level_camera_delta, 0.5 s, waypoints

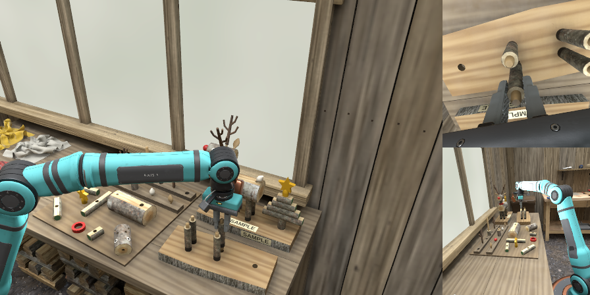R 12 789 871, 0 100 0, -92 0 38, 20. Base. Camera 930, 1 50 86, 100 -1 0

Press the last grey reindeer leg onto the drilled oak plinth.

R500508501500500500480
